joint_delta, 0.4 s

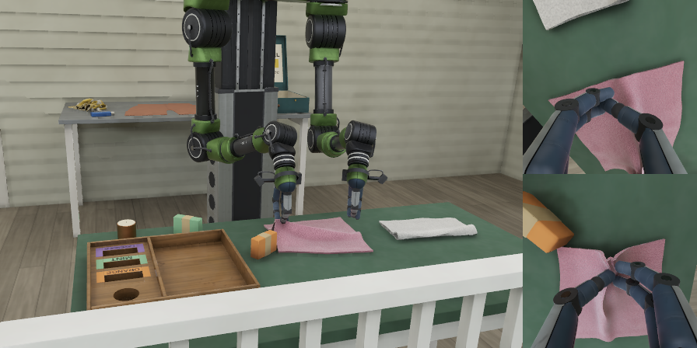R joints -18 -6 118 -20 -77 -150, 463 -139 62, 0 0 -100, -97 24 0, 0, tips 0 -2 143, 12 15 144, -12 10 147. L joints -16 3 108 14 -73 159, 514 68 62, 0 0 -100, 79 -61 0, 0, tips 0 -5 140, 12 -3 145, -12 -11 143. Torso joints 629. Base. Camera 1593 -803 575, -85 44 -28, 45 89 3

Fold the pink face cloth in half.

R499500500499499500501t500521486i500488495m500478490 L495499497497504503519t500524504i500479502m500482503
